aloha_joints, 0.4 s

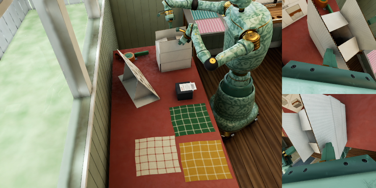R joints 91 41 -62 78 145 -118 72, 559 -197 271, -6 50 -87, 12 -86 -50, 0. L joints 85 27 -61 110 100 -98 74, 515 9 269, 36 -48 -80, -58 -79 21, 0. Torso joints 294. Base. Camera 744 1640 1353, 6 -72 -70, -99 3 -11
[1.489, 0.471, -1.073, 1.920, 1.744, -1.702, 1.295, 0.00, 1.593, 0.711, -1.078, 1.358, 2.536, -2.063, 1.260, 0.00, 0.294, 0.000, 0.000, 0.000]

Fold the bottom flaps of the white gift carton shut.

[1.494, 0.438, -1.084, 1.899, 1.726, -1.697, 1.302, 0.00, 1.590, 0.701, -1.079, 1.376, 2.523, -2.042, 1.271, 0.00, 0.294, 0.000, 0.000, 0.000]
